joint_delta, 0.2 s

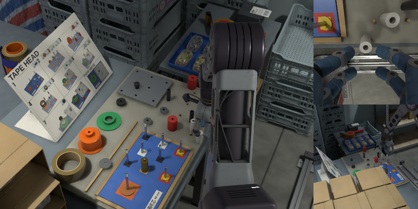R joints 63 23 124 0 33 26, 508 -394 94, 0 0 -100, 1 -100 0, 30, tips 18 -23 146, 18 23 146, -18 23 146, -18 -23 147. Torso joints 334. Base. Camera 232 489 1169, 32 -61 -72, -89 -46 0

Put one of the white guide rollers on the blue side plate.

R500521505500474500501t500499500i500500500m500500500r500500500 B500500500
